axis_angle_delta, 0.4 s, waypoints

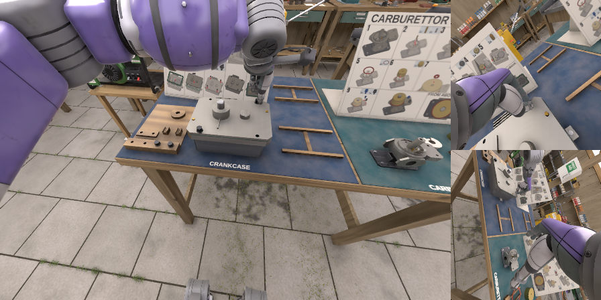R 348 -386 242, 27 -32 -91, 76 65 0, 96, tips 15 -12 123, 21 106 124, 4 106 125, -13 107 122. L 597 -38 102, 5 0 -100, -99 14 -5, 0, tips 20 -40 122, 16 -56 124, 6 -44 68, -10 -41 60. Base. Camera 186 9 352, 63 8 -77, 13 -99 0

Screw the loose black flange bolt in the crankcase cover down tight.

right position: 0.0 0.1 0.0; rotation: -0.93 -0.04 -0.36 0.1; thumb: 0.0 0.0 0.0
left position: 0.0 0.3 0.1; rotation: 0.00 0.01 -1.00 38.8; thumb: 0.0 -3.2 -1.7; index: 0.7 3.3 -2.0; middle: 0.0 0.0 -0.4; ring: 0.0 -0.1 -0.3
base: 0.0 0.0 0.0
